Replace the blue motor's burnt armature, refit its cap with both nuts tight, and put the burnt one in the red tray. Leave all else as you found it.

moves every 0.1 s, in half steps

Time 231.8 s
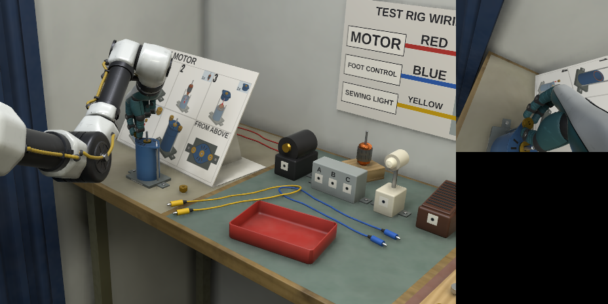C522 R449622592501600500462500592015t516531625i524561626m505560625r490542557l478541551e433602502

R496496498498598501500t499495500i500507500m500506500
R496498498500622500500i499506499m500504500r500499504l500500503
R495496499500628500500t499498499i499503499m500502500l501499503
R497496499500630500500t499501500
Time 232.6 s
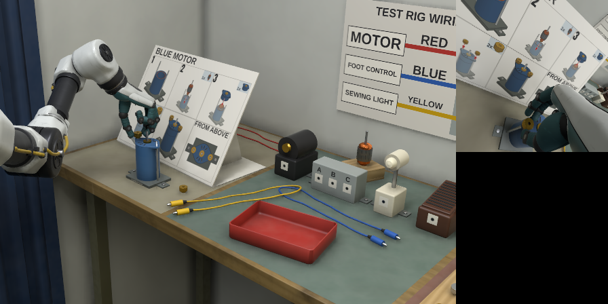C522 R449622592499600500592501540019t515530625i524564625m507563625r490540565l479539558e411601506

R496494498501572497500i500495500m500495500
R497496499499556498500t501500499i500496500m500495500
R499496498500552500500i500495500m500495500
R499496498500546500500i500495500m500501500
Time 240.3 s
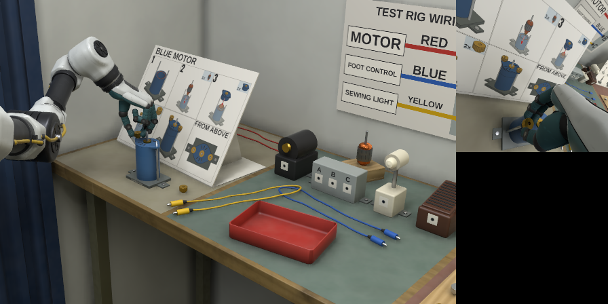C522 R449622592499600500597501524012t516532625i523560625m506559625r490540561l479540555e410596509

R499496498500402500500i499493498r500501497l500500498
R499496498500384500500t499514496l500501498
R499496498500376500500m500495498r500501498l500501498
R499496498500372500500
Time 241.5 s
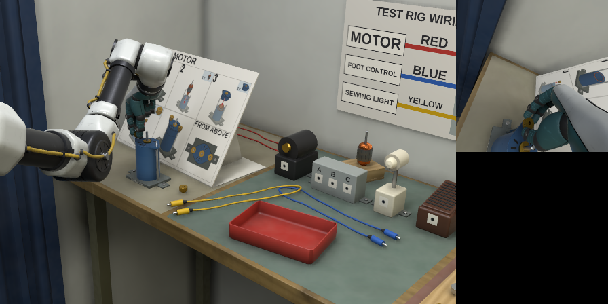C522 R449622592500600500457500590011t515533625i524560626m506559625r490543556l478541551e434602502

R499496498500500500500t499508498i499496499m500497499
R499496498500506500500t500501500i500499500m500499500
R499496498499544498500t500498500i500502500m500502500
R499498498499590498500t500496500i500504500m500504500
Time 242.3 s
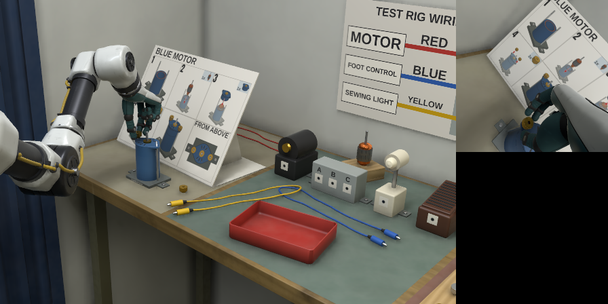C522 R449622592499600500552501585023t515527624i524566626m506565625r490541560l478540554e419609502

R496496500501626497500r500499507
R497494499501622497500t500506500i500494500m500495500r500499506l501499505
R498494497499598498500t500506500i500493500
R498494497499574498500t500506500i500493500m500495500l500500501
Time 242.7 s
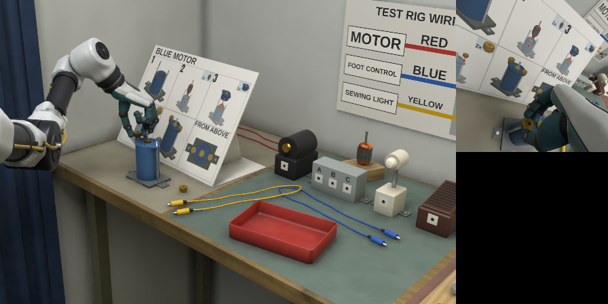C522 R449622592499600500594501535016t515530625i524562626m506562625r490540566l479539560e410598508

R498496497499556498500t500501500i500493500m500495500
R497496499500552500500i500498499m500495500
R497496499500550500500t501503499i499497499m500499500
R496496498500534500500t502511497i499496498m500499498r500500499
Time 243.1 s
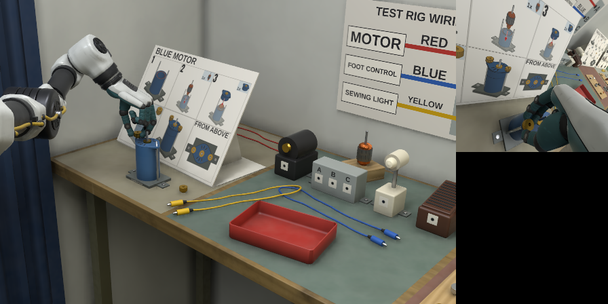C522 R449622592500600500600500500014t513529625i524558626m506559626r490540566l478539560e410585513

R495496496500514500500t503515496i499494498m500496497r500500497l501500497
R498496497500486500500
R500496496500464500500t502512497m500494498r500500497
R500496496500452500500i498494498r500500497l501500497
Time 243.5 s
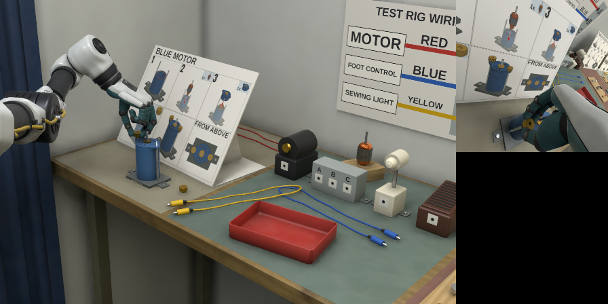C522 R449622592500600500600500507011t515532625i525558626m506559625r490540563l479539557e410586513

R500496496500448500500r500500497
R498496497500444500500t500513496r500500497
R498496497500424500500i499493498r500500497l500500498
R498496497500400500500t500515496i499492498l500500498
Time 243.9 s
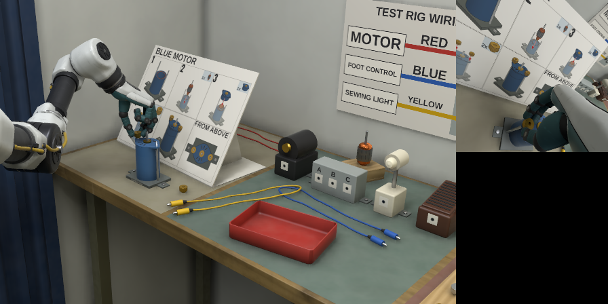C522 R449622592499600499587501548011t516532625i525558626m506559625r490540559l479539554e411600507

R500496496502382499500t499515495m500494497r500501497
R501496497502376499500i498492497l500501498
R499498498500372500500m500493497
R499496498500372500500
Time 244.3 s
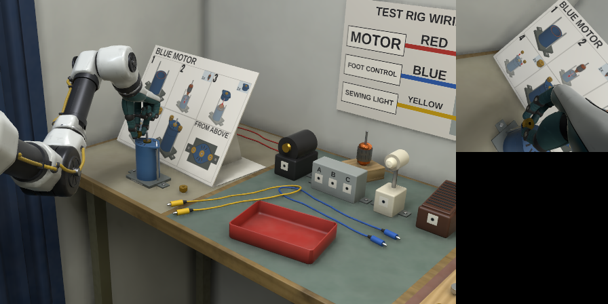C522 R449622592500600499525500597011t515532625i525558626m506559625r491541557l479540552e420609501

R501496497500372500500r499501499l500501499
R501496497501378502500t499512497i498494498m500495498
R501496497501414502500t500505499i499498499m500498499r500501500
R499496498501462502500t500499500i500501500m500501500r501499501l500499501
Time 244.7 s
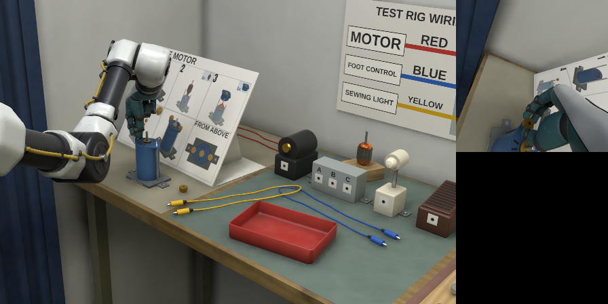C522 R449622592500600500459500591012t516532625i525559626m507560625r490541556l478541551e433602502

R499496498500530500500t500497500i500502500m500503500
R498496497498584501500t499495500i500504500m500505500
R496498498498618501500t499495499i499506499m500505499r499500503l500500503
R496496498500626500500t500498500i499506499m500503500r499499504l501499503
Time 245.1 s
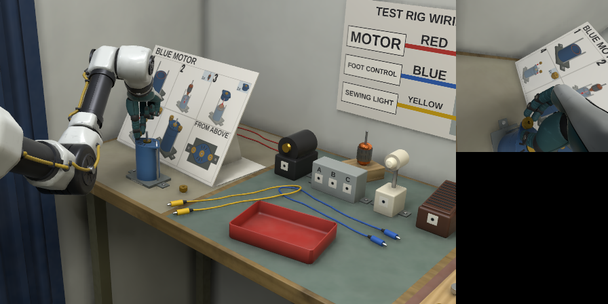C522 R450622592500600499500501600021t515527625i525563626m507564625r491540558l478540552e427608501

R496496498500628500500t500501500i499503500
R497496499499628498500r500500505l501499504
R497496499499628498500i500499500l500500504
R496496500499624498500t500505500i500496500m500496500r500501504l500500504
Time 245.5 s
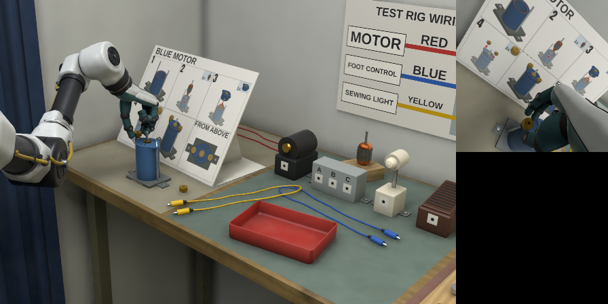C522 R449622592499600500580501560022t515528625i524566626m507565625r490540564l479539558e413605504

R496496498501604497500t500506500i500494500m500495500
R496494498501578497500t500506500m500495500
R499496498499558498500t500501500i500494500m500495500
R499496498500552500500i500494500m500494500
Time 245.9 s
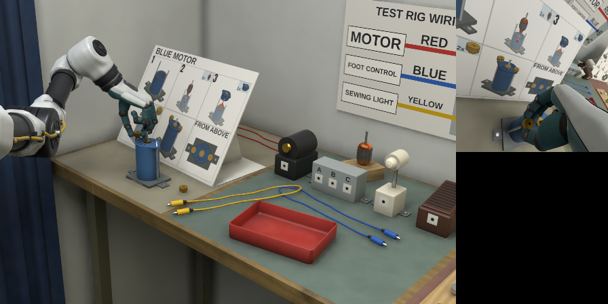C522 R449622592500600500599500513014t514530625i524560626m507560626r490540566l479539559e410593510

R499496498500550500500t501500499i500493499m500499499
R496496498500534500500t501508498i499498499m499498499
Rt502514497i499498499m499497498r500500499l500500499
R496496498500488500500t502515497i499498499m499495498r500500497l501500497
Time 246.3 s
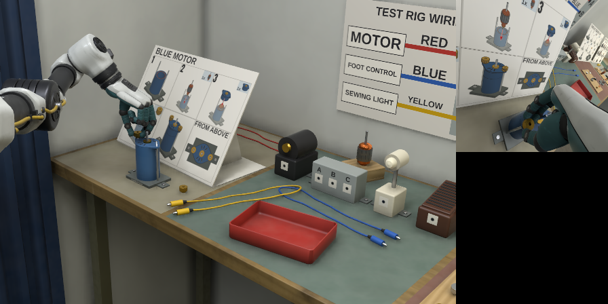C522 R449622592500600500600500494012t514532625i524558626m506560626r490540565l479539559e410581514

R498496497500466500500t503513497i499496498m500494497
R500496496500452500500i499495498m500493497r500500497
R500496496500450500500i498494498r500500497l501501497
R498496497500446500500
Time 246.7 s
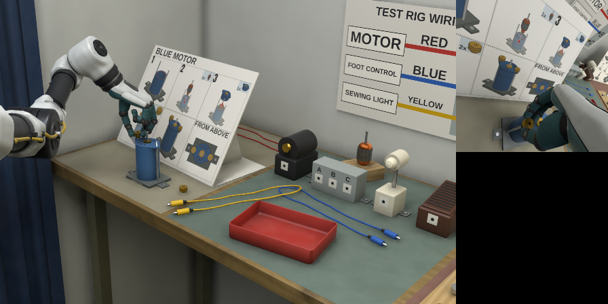C522 R449622592499600500597501523012t516532625i524559626m506559625r490540561l479539555e410593510

R499496498500426500500t499512496m500495498r500500497
R499496498500400500500r500501497l500500498
R498496497502382499500
R498496497502374499500t498513496i499493498r500501497l500500498
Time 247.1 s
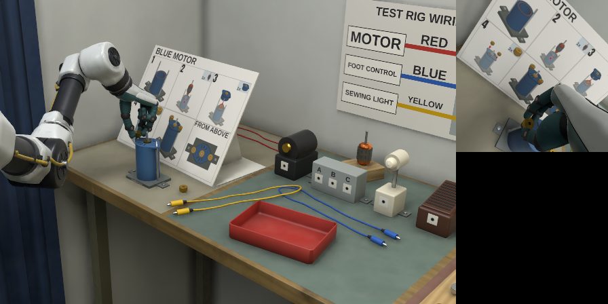C522 R449622592499600500563500577012t516532625i523559626m506559625r490541558l479540553e414606504

R499496498502374499500t498515495i499492497m500494497l500501499
R499496498500374500500r499501498l500501499
R499496498500372500500
R499496498500374500500r499501499l500501499
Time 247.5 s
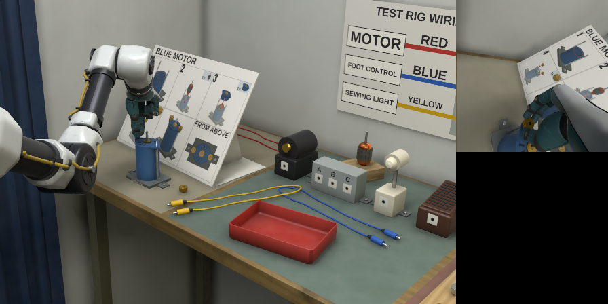C522 R449622592500600500497500600011t515532625i524559626m507559625r490542556l479541552e427607501

R499496498501410502500
R500494496501454502500
hold
hold
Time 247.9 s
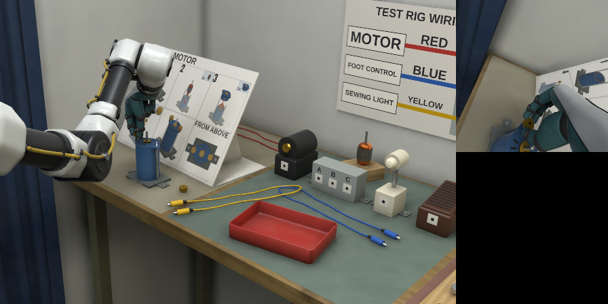C522 R449622592500600500457500590011t514533624i524559626m507560625r490542556l478542551e434602502

R499496498
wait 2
Rt500509498i499495499m500496499
R499496498500506500500t500501500i500499500m500499500
R499496498500546500500t500498500i500502500m500502500
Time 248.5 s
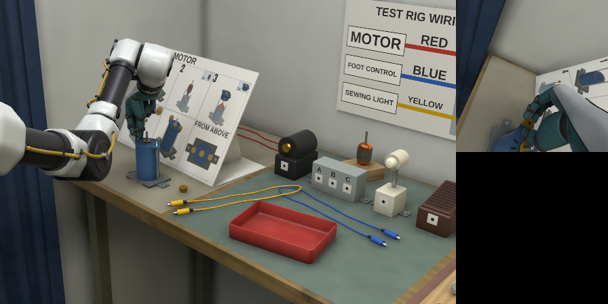C522 R449622592500600500458500591013t515532625i524560626m507560626r490542556l478542551e434602502

R499496498499590498500t500496500i500504500m500504500
R496498498500618500500t500496499i500504499m500505499
R496496498500628500500
R495496499500628500500i500503500m500502500r500499502l500499502
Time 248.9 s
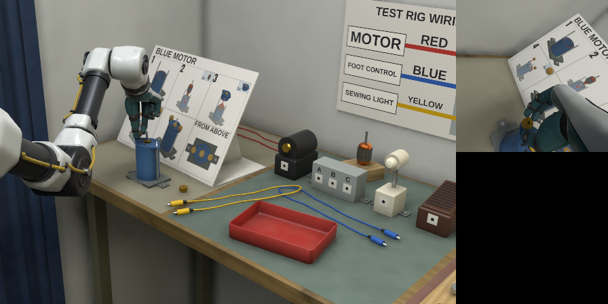C522 R450622592499600500523500597021t515528624i524564625m507565625r490542556l478542551e423609501

R495496499499628498500i499502500r500499504l500499503
R495496499499624498500t500501500l501497504
R496496498499620498500t500504501i499495500m499495500r500499508l501498507
R499494498499598498500i500495500
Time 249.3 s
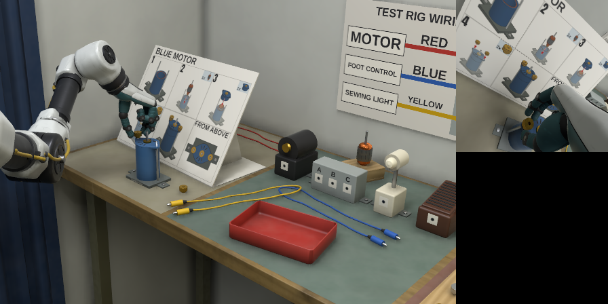C522 R449622592499600500587501550021t515528624i524565625m507565625r490541561l479539556e411602506

R499496498499574498500t500504500i500495500m500495500
R499496498499558498500t500501500i500495500m500495500
R496496498500552500500i500495500m500495500
R496496498500548500500t501502500i500498500m500499500
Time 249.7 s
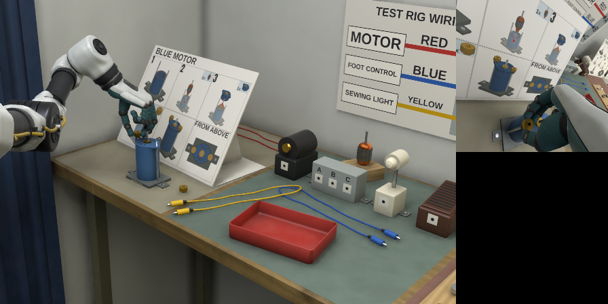C522 R449622592500600500599500512015t514529625i524559626m506559626r490540566l479539559e410589512

R496496498500534500500t502508498i500499499m500498498
R496496498500514500500t502513496i499497498m500496497r500500497l501501498
R498496497500486500500t502516496i499495498m499493497
R498496497500464500500t502514496m499493497l501500497
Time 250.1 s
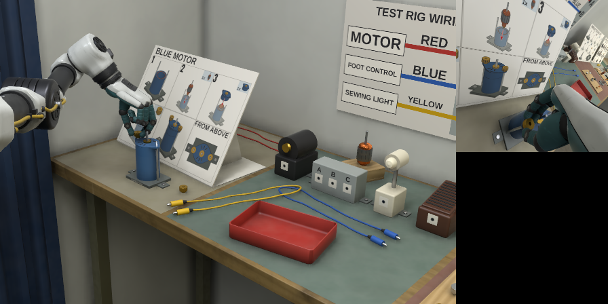C522 R449622592500600500600500494012t514532624i524559625m507560625r490540564l479539558e410582514

R500496496500450500500i499494498m500492497r500500497l501500497
R500496496502448499500m500493497
R500496496502444499500t500513496r500500497l500500498
R498496497500424500500t499509497i499496498m500496498r500501497l500500498
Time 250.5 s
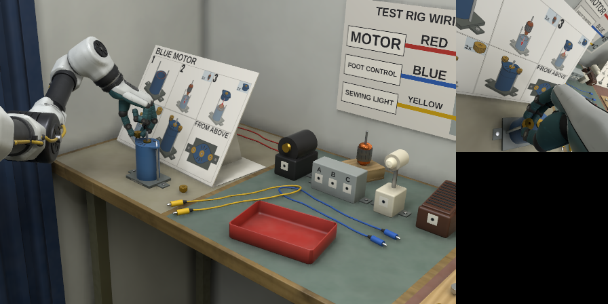C522 R449622592500600500596500529011t516532625i524559625m506559625r490540561l479539555e410597509

R498496497500400500500t499510497i499495499m500495498l500500498
R499496498500382500500t499512496i499494498r500501497l500501498
R499496498500374500500t499513496m500493497l500501498
R499496498500372500500i498493498r500501498
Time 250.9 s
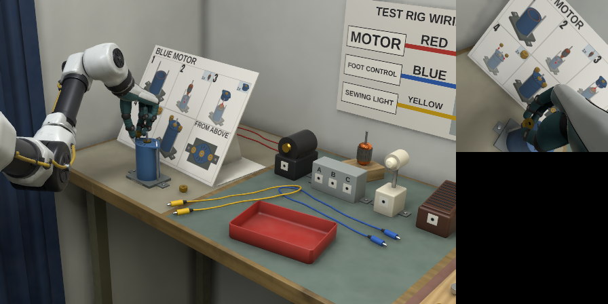C522 R449622592500600499554501584012t516532624i524559625m506559625r490541557l478540552e416608502

R499496498502372499500t498513496l500501499
R499496498501370502500r500501499l500501499
R498496497501378502500
R500492496501414502500
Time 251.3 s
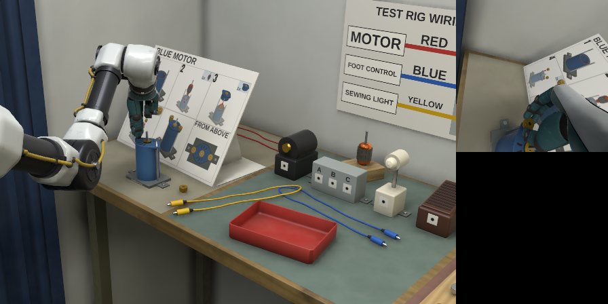C522 R449622592501600499485501599012t514532624i524559626m507559625r490542556l478541551e431604502

R499488498501458502500
R499488498
hold
hold
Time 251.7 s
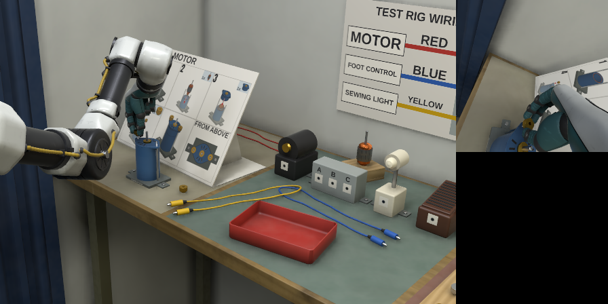C522 R449621592500600500457500590012t514532624i524559626m507560626r490542556l478541551e434601503

R499496498500500500500
hold
hold
R498484497
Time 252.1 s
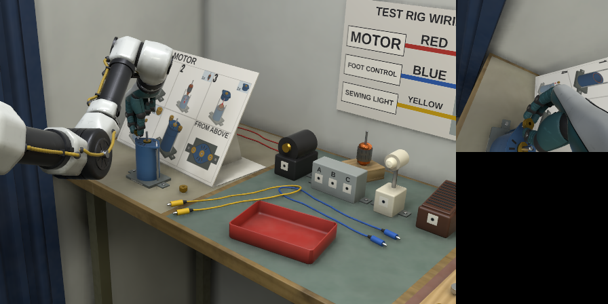C522 R449621592500600500457500590012t513532624i524559626m507560626r490542556l478541551e434601503

R498470497
R498456497t501512497r500501499
R490454499
R457468509
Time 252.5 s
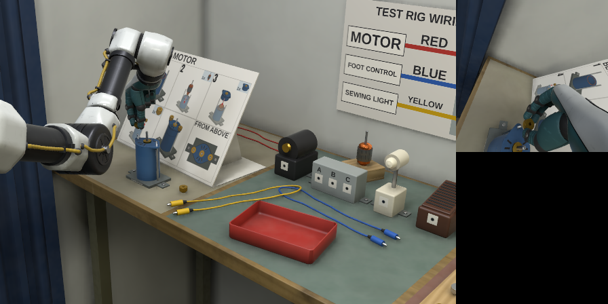C522 R449615592500600500458500591012t513532624i523558625m507560626r490543556l478541551e434598504

R416492520
R393524524
R398548524t503513496i499495498
R421574517
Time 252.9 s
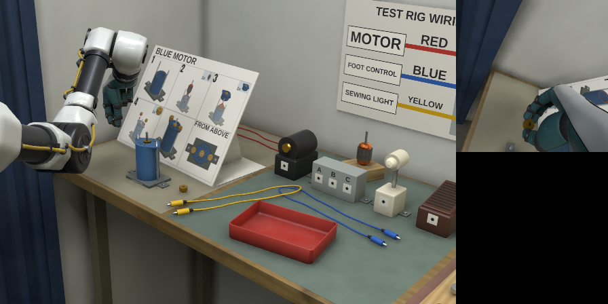C522 R433618596500600500457500591012t513532624i523558625m507560626r490543555l478541551e423600506

R442590511
R462604506
R474604504
R485588502500498500500
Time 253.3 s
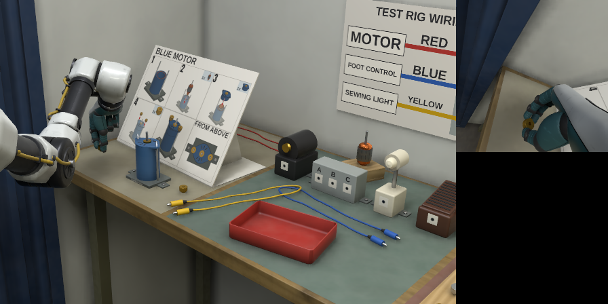C522 R424637598500600500458500591012t514532624i524559625m507560625r490543555l478541551e416606503

R493560500
R497534499
R498522497
R498514497
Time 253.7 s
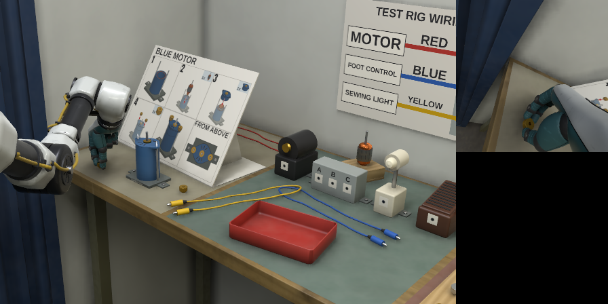C522 R424646599500600500457500590012t514532624i524559625m507560625r490543555l478541551e416608502

R499506498t501509497i499495498m499494497
R499502498t500503499i500498499m500498499
Rt500499500i500501500m500501500
Rt500497500i500504500m500504500
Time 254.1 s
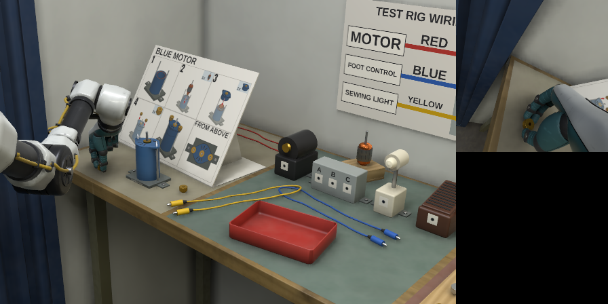C522 R424648599500600500457500590014t514531624i524559625m507560625r490543555l478541551e416608502

Rt500496500i500506500m500505500
Rt501491500i500511500m500511500r500498504l500500503
Rt501494500i500508500m500508500r500499503l500499503
Rt501497500m500505500r500498507l501498506
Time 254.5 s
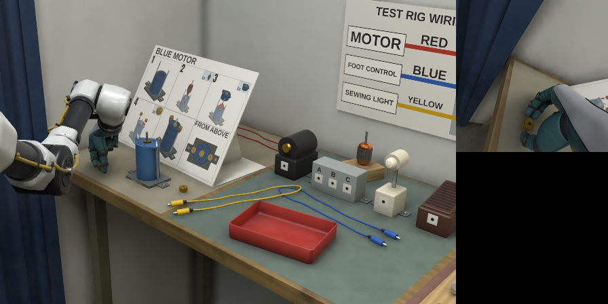C522 R424648599500600500457500590030t514523624i524569625m507570625r490542558l478541553e416608502

Rr500499504l501499504
Rl500500503
Rr500500502l500500502
hold
Rr500500502
Rr500500502l501500501
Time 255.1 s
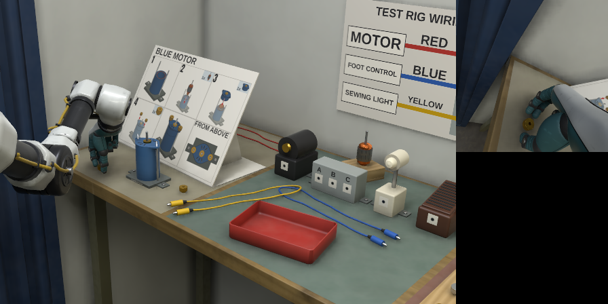C522 R424648599500600500457500590031t515523624i524570625m507570625r490541565l479539559e416608502

hold
Rr500500502l500500501
hold
hold
R497496499
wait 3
R499484498
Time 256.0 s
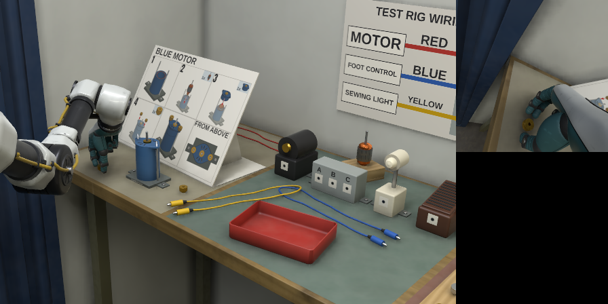C522 R424648599500600500457500590031t515523624i524570625m507570625r490541566l478539559e416608502

R499468498t500494500i500506500m500506500
R499448498t500482500i500518500m500518500
R498434497500504500500t500479500i500521500m500521500
R506414494500518500500i500516500
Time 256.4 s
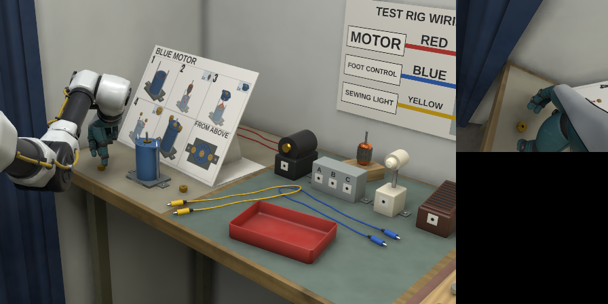C522 R424640599500600500457500590060t515509625i524585625m507585626r490541566l478539559e416607503

R515398491500534500500
R532392483500548500500t500497500
R545402478500556500500
R558420472500568500500
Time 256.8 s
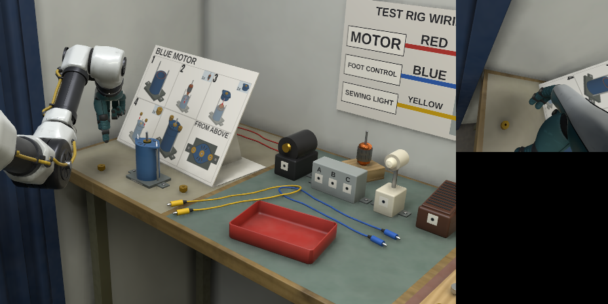C522 R429622597500600500484500599075t515501624i524592625m507592625r490541566l478539559e415606504

R566440470499578498500
R573460466499586498500
R579474465499588498500
R587486462500590500500
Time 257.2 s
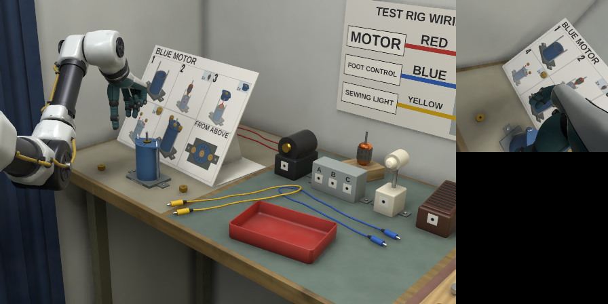C522 R443613591500600500536500593076t515501625i524592625m507592625r490541566l478539559e416607503

R589498461500586500500
R563522472499558498500
R527544486499526498500
R502552496
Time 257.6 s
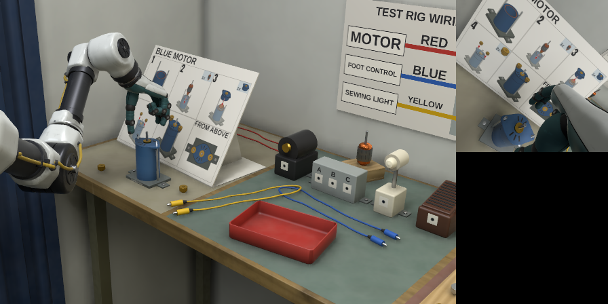C522 R456616586500600501570500571076t515501625i524592625m507592625r490541566l478539559e418608502

R496550498
R496538498
R496532498
R497522499
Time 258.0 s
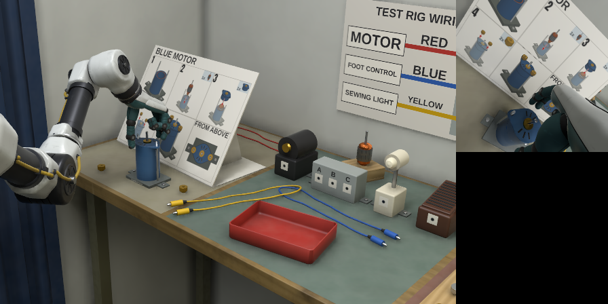C522 R455624586500600500570500571076t515501625i524592625m507592625r490541566l478539559e418612499

R499518498t500504500i500495500m500495500
R499508498
Rt500504500i500495500m500495500
Rt500504500i500495500m500495500
